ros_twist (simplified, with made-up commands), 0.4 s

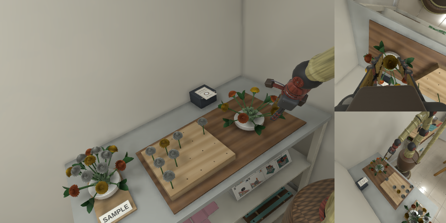R 440 -17 165, 50 -7 -86, -56 73 -39, 44. Base. Camera -161 455 761, 81 -5 -59, -21 -96 -20

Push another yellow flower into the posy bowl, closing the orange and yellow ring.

twist: {linear: {x: 0.024, y: 0.006, z: -0.016}, angular: {x: 0.00, y: 0.00, z: 0.00}}
gripper: {position: 0.034}
cmd_vel: {linear: {x: 0.000, y: 0.000}, angular: {z: 0.000}}
